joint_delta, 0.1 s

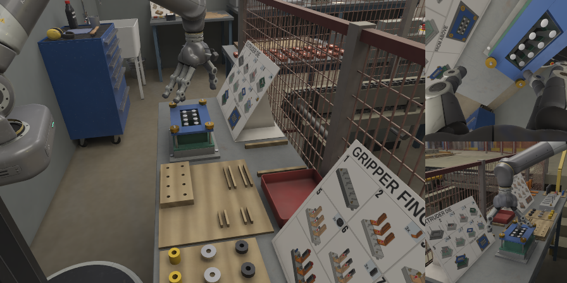R joints -47 44 -39 85 9 73 139, 637 223 1028, -1 0 -100, -92 -38 1, 125, tips 0 -77 176, 30 120 161, 0 71 178, -30 121 160. Torso joints 816. Base. Camera 340 -745 1427, 29 80 -53, 93 -36 -4

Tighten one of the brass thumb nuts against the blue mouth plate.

R521473552519460478327483t500507500i500505495m500488500r500503497 B500500500
